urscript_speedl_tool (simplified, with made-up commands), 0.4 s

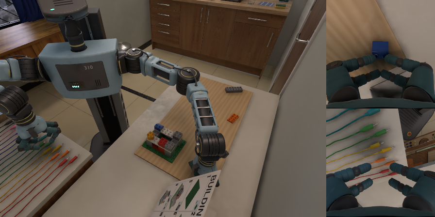R -459 565 400, 0 100 0, 79 0 62, 32, tips 19 -24 109, 19 24 109, -19 24 109, -19 -24 109. L 135 670 310, 0 100 0, 41 0 -91, 15, tips 19 15 109, 19 -16 108, -19 -7 110, -19 7 109. Base. Camera 1451, -1 69 72, 100 2 0

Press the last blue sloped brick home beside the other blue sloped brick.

right: speedl(in_tool([0.000, 0.000, 0.000, 0.00, 0.00, 0.00]), a=5)
right: rq_move(181)
right: set_thumb([0.000, 0.000, 0.000])
right: set_index([0.000, 0.000, 0.000])
right: set_middle([0.000, 0.000, 0.000])
right: set_ring([0.000, 0.000, 0.000])
left: speedl(in_tool([-0.001, -0.001, -0.029, 0.00, 0.00, 0.00]), a=5)
left: rq_move(255)
left: set_thumb([0.000, -0.007, -0.002])
left: set_index([0.000, 0.010, -0.006])
left: set_middle([0.000, 0.002, -0.006])
left: set_ring([0.000, 0.001, -0.007])
set_base([0.000, 0.000, 0.000])
